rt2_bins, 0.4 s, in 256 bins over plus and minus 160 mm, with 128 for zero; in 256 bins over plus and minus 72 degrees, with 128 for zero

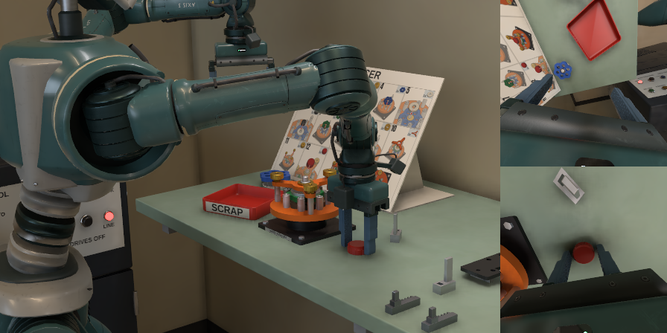R 492 -110 16, 1 0 -100, 30 -96 0, 48. L 439 319 223, 0 0 -100, -97 26 0, 110. Base. Camera -191 -1375 554, 34 90 -26, 93 -36 -4

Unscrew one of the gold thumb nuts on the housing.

0 127 132 186 128 127 96 144 128 128 128 128 128 128 0 128 128 128
